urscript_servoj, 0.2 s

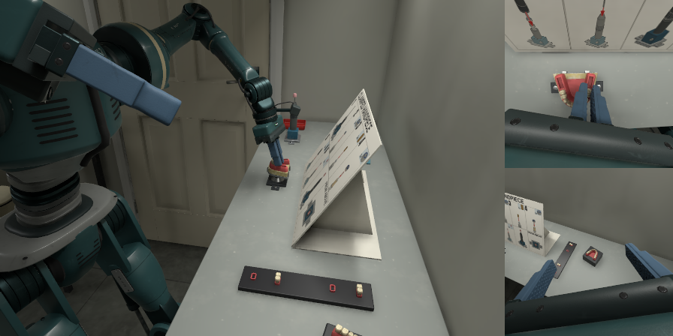R joints 76 55 -29 134 -100 89 25, 412 -165 420, 71 43 -56, 62 -75 21, 110. L joints 22 106 -52 124 -104 41 29, 336 437 80, 31 -2 -95, -6 -100 0, 7. Torso joints 443. Base. Camera 603 -406 504, -34 82 -45, 93 38 -1
servoj([1.3180, 0.9586, -0.5089, 2.3410, -1.7508, 1.5618, 0.4307]) # right
rq_move(0) # right
servoj([0.3762, 1.8553, -0.9001, 2.1723, -1.8098, 0.7179, 0.5057]) # left
rq_move(239) # left
set_torso([0.443])
set_base([0.000, 0.000, 0.0000])

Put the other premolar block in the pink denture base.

servoj([1.3199, 0.9561, -0.5113, 2.3387, -1.7522, 1.5632, 0.4306]) # right
servoj([0.3722, 1.8436, -0.8979, 2.1710, -1.8322, 0.7293, 0.5204]) # left
rq_move(211) # left
set_base([0.000, 0.000, -0.0003])
